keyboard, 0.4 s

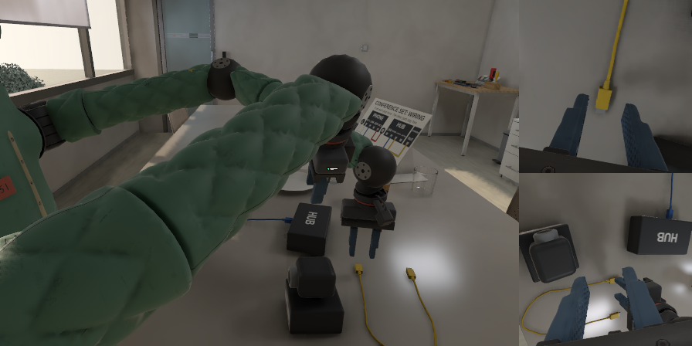R 103 249 579, -3 91 42, -7 -42 90, 34. L 242 453 688, 0 100 0, -99 0 17, 34. Base. Camera 516, 0 36 93, 100 -1 0

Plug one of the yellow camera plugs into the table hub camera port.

L> d1 f39 w7 q1
